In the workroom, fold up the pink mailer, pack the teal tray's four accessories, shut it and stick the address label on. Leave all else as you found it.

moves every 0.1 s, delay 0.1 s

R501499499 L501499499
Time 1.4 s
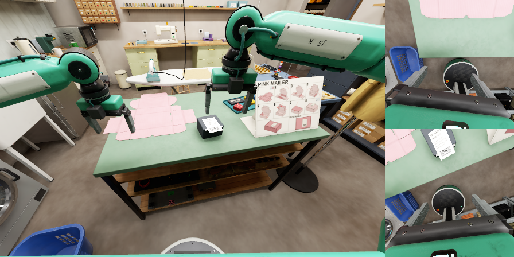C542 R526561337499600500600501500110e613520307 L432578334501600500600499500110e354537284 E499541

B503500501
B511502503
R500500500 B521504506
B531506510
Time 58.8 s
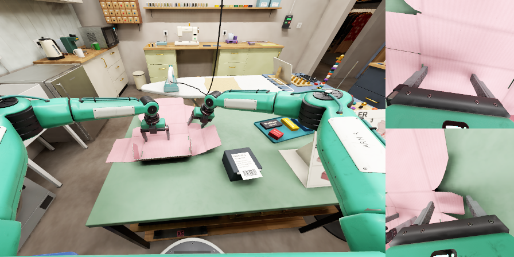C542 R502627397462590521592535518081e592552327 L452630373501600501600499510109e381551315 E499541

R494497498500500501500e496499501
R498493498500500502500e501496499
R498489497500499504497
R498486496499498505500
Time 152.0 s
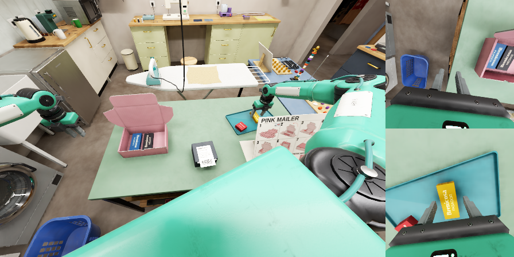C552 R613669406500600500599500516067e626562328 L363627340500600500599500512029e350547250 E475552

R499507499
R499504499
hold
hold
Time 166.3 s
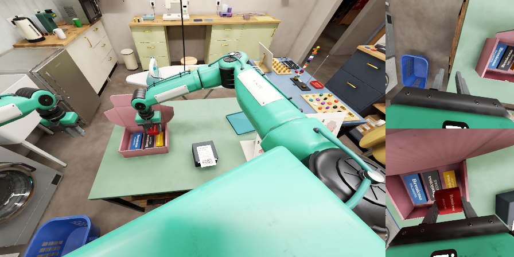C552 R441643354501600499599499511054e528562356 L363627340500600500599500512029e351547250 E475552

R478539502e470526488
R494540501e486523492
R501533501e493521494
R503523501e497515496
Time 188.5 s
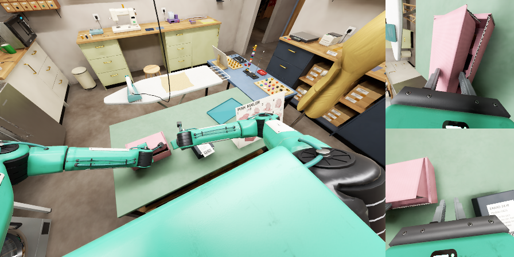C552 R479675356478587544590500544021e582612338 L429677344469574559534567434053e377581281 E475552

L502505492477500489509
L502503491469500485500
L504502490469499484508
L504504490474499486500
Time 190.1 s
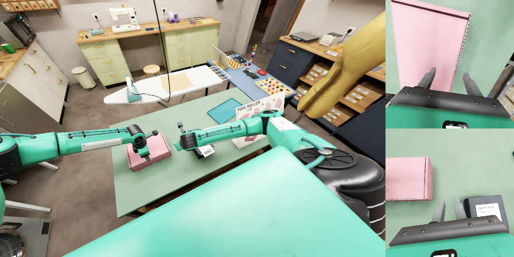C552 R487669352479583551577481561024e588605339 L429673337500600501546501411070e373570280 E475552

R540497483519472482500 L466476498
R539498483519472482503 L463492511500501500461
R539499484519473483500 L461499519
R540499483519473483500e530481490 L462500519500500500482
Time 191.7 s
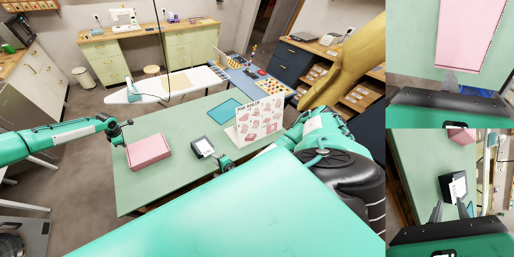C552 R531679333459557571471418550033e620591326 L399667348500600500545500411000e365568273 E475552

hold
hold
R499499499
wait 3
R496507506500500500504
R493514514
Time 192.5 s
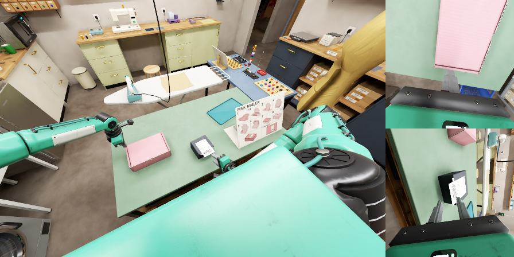C552 R530679333459558571471418550035e619592327 L399667348500600500545500411000e365568273 E475552

R490511520
R487505522e488501510
R488502518e489499510
R491499513500500500496e492499507
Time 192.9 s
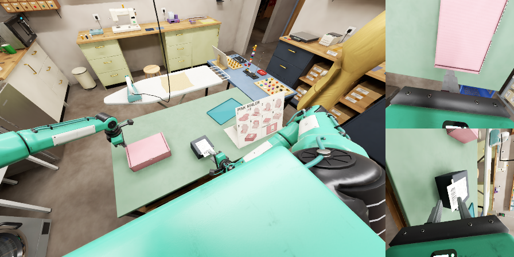C552 R526684342459557571471418550037e614593330 L399667348500600500545500411000e365568273 E475552

R496498506 L500499498
R499497501500500500484
R500494499
R500492500
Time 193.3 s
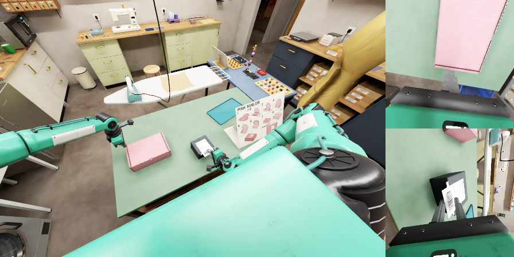C552 R524683345459558571471418550018e614592331 L399667348500600500545500411000e365568273 E475552

R499494500
R499497499
hold
R500499498500500500482
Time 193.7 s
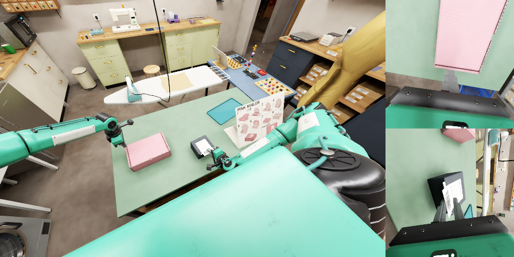C552 R524681345459558571471418550018e615591331 L399667348500600500545500411000e365568273 E475552

hold
hold
hold
hold
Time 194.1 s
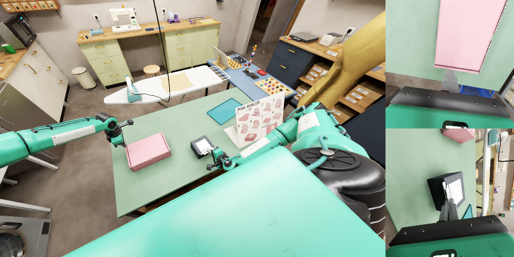C552 R524681345459557571471418550000e615591331 L399667348500600500545500411000e365568273 E475552

R500500498500500500500
hold
hold
R501496497
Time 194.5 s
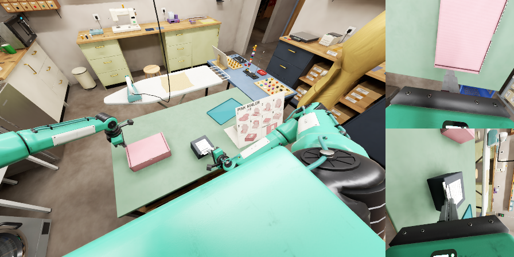C552 R524681345459557571471418549000e614591331 L399667348500600500545500411000e365568273 E475552

R502491495
R504478492
R503465491
R494458494e508482500
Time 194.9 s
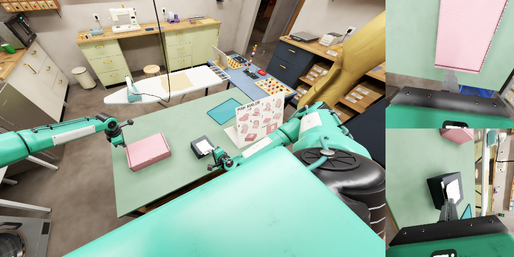C552 R525675343459558571471418550000e619587329 L399667348500600500545500411000e365568272 E475552

R482458499e498487507
R466470502e480502517
R454485502e462516525
R448494501e451522527
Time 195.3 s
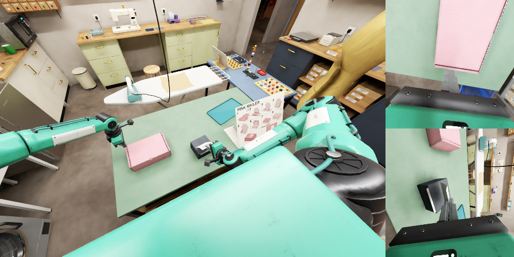C552 R514660343459558571471418550000e611587336 L399667348500600500545500411000e365568273 E475552

R448498501500501500500e448522524
R449499501e447520520
R449499501501501500500e446519517
R448499501501501500500e446518513
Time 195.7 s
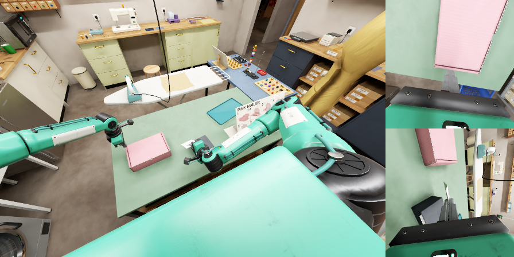C552 R492660344460558571472418550000e589596344 L399667348500600500545500411000e366568272 E475552

R448498501500501500500e447515510
R449498501500502500500e448512507
R449499501e449511504
R449499501500501500500e450509501
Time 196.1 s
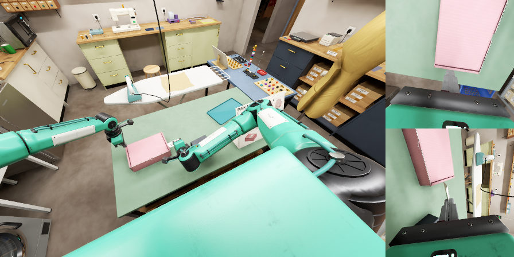C552 R469660346462557573473418551000e566602348 L399667348500600500545500411000e366568272 E475552

R449499501500501500500e451508499
R449499501e452506497
R450499501500501501500e454505495
R455498502
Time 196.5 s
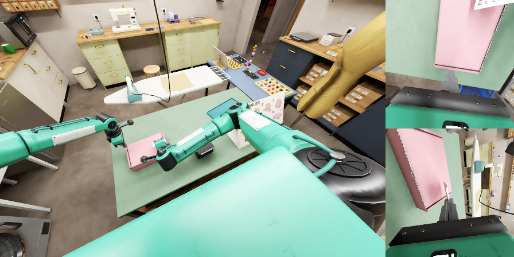C552 R446660347463557573474418551000e544605346 L399667348500600500545500411000e366568272 E475552

R462499501
R473501500500500500500
R484503500
R493502500
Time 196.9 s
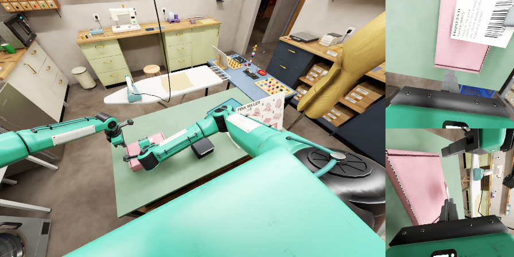C552 R431660348464558573475418552000e533607344 L399667348500600500545500411000e366568272 E475552

hold
hold
R502499499
hold
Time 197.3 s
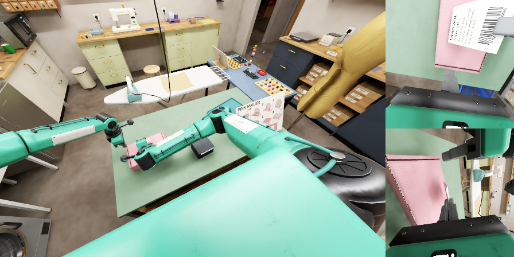C552 R430661348464557573475418552000e533607343 L399667348500600500545500411000e366568272 E475552

hold
R502499499
R503499499
hold
hold
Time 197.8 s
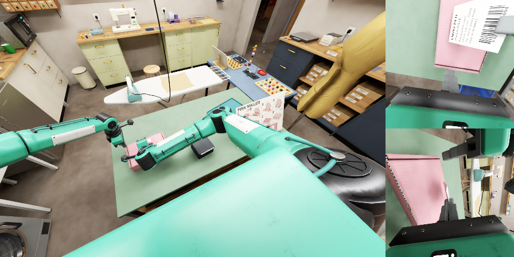C552 R430661348464557573475418552000e533607344 L399667348500600500545500411000e366568272 E475552

hold
R508499503
R514501506 L504499501
R511511505e507501501 L517502509
R505523501e500506496 L531506519e525508525
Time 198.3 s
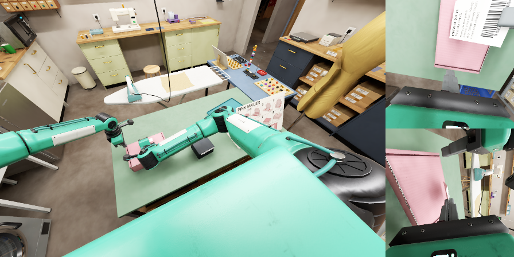C552 R434663350464558573475418552000e537607345 L402667350500600500545500411000e368568275 E475552

R503527496 L537508523e532510530
R505525492 L537507523500500501500
R506522490 L537508522
R505520491 L536510521
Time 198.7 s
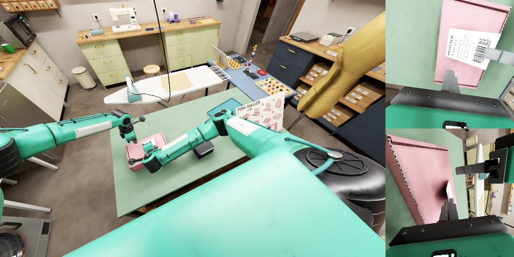C552 R435673347464558573475418552000e536612341 L416671359500600500545500411000e381573286 E475552

R503517494 L529520516
R502514496 L520529512e531524513
R501507498 L510527506
L503518501
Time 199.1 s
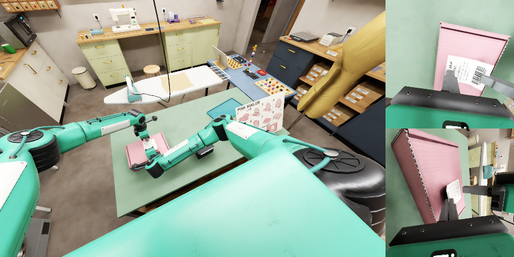C552 R436680345463557573475418551000e536616338 L427681366500600499545500411000e393582291 E475552

L499508498
R500498498
hold
hold
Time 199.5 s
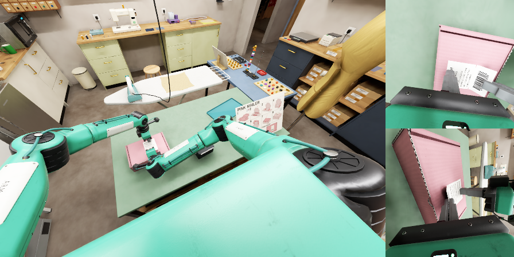C552 R436681346464557573475418551000e536616339 L427682367500600500545500411000e393582292 E475552

R500500500
hold
hold
hold
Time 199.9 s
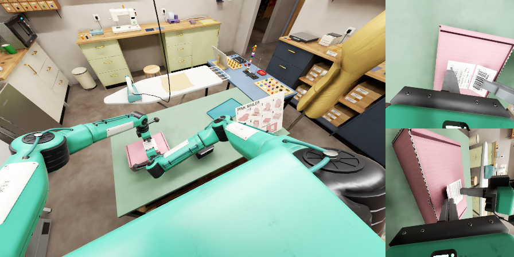C552 R436681346464557573474418551000e536616339 L427682367500600500545500411000e393582292 E475552

R500500500
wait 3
R500500500500500500513
hold
hold
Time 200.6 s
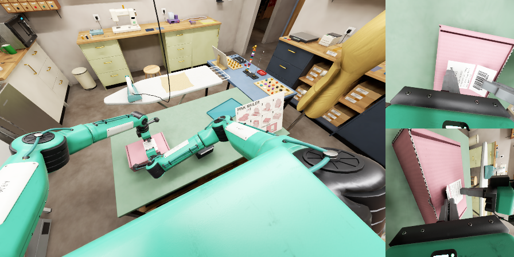C552 R436681347463557573475418551012e536616339 L427682367500600501545501411000e393582292 E475552

hold
R501499498
R504495491 L500506498
R508492482 L499504498
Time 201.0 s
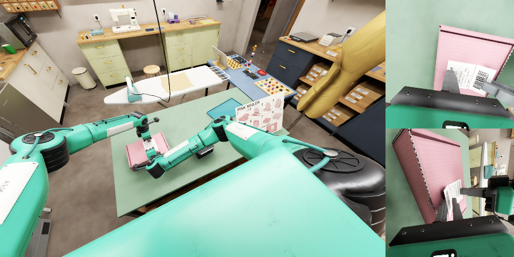C552 R436680345463557573475418551013e536616339 L427682367500600500545500411000e393582292 E475552

R513489474
R519487470e507503499 L500502497
R527481474e514498504 L500496496
R533476483e522494508 L502491492
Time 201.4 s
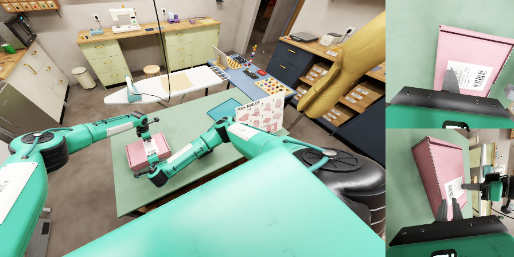C552 R447673332463557573474418552013e541617338 L428681365500600500545500411000e393582291 E475552

R539475495e530489511 L507493485
R541476505e536484513 L511500479
R541479514e540481513 L507507485
R539482520e542478512 L502509495
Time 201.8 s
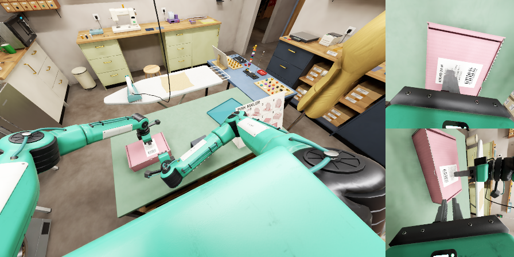C552 R462664334463557573475418551013e557611344 L430682360499600500545500411000e389580290 E475552

R538483523e544476510 L501506499
R538483522e544475507 L501502499
R534485520 L501496498
R529488517 L503491494
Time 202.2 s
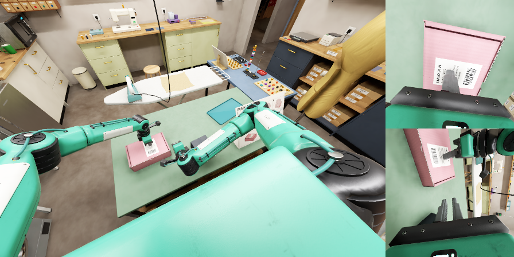C552 R478657344463557573474418551013e576600347 L430682359499600500545500411000e389580290 E475552

R521490512 L507493485
R514492506 L510500478
R507496502 L506507485
L501510495
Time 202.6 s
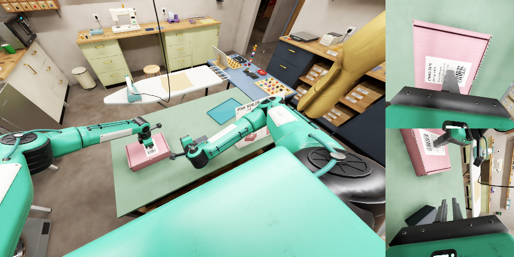C552 R485654348463557573475418551013e585596346 L433682353499600500545500411000e386579288 E475552

hold
L500502498
L501496497e500496501
L503491494e499492502
